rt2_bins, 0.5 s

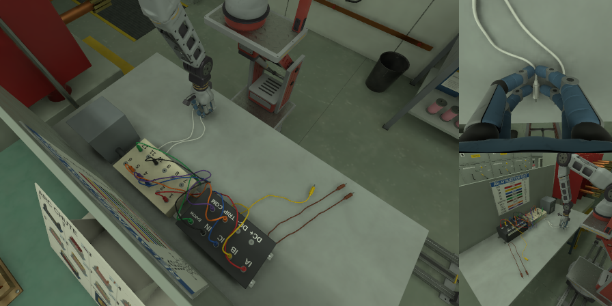R 451 29 15, 3 1 -100, -2 -100 -1, 0, tips 18 -8 148, 18 7 147, -18 15 146, -18 -13 146. Base. Camera 862 500 830, -36 -28 -89, -64 77 1

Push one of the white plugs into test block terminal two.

0 128 128 129 128 128 128 255 129 151 108 128 93 97 128 91 101 128 165 100 128 128 128
